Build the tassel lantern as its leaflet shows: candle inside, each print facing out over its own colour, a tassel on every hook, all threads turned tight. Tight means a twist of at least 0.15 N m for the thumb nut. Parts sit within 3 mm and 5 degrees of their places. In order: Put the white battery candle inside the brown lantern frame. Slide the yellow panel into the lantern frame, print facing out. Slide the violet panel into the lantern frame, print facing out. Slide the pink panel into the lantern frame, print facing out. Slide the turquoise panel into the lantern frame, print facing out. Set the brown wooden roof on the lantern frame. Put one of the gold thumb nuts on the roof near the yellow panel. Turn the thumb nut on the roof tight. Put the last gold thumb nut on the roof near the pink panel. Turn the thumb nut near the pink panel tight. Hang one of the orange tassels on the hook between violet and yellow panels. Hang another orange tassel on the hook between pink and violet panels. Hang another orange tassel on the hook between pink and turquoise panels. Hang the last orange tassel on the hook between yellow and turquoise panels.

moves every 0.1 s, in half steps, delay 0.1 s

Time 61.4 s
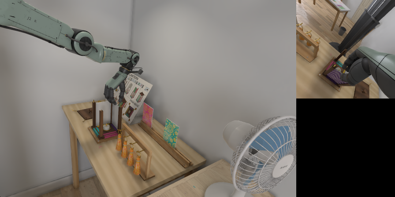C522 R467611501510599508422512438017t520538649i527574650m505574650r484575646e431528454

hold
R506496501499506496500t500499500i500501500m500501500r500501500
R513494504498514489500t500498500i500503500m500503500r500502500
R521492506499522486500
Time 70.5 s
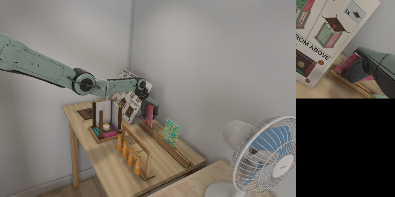C522 R512642521491599494582510556000t520546648i527565650m505565649r484564646e435566444

R500464500e500464500
R500468498e500464500
R500464498e498464500
R500464500e500462500
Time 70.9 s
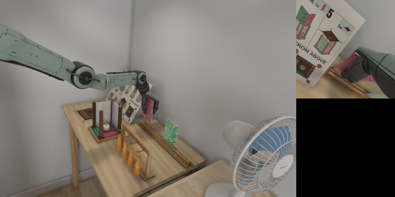C522 R512633521491599494583511555000t520546648i527565650m505565649r484563645e435559443

R500464500e500464500
R500468500e498466500
R500468500e498466500
R500466500e498464500
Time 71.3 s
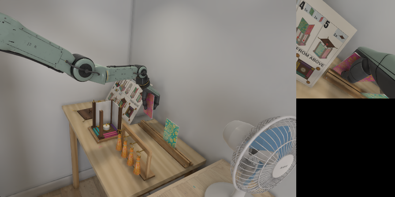C522 R512625521491599494583510555000t520546648i527565650m505565649r484563645e435551443

R500464500e498464500
R500462500e498466500
R500466498e498466500
R500466498e498464500
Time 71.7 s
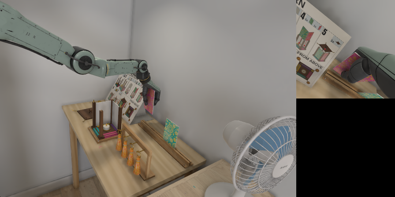C522 R512618521491599494583510555000t520546648i527565650m505565649r484563645e435544443

R500464500e498464500
R500466500e498464500
R498466500e498464500
R500466500e500462500
